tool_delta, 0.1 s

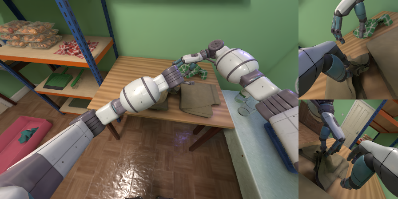R 215 480 623, -40 92 -1, -92 -40 -1, 70, tips 21 13 153, 30 103 154, 5 104 155. L 133 521 516, 0 99 12, -6 12 -99, 0, tips 21 -43 154, 31 -64 155, 5 -59 153. Base. Head 0 52. Camera 1386, 0 78 62, 100 0 0

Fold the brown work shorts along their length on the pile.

R490500481505499502518t500490500i500509500m500509500 L481497487500500500501t504462483i497527487m502510494 B500500500
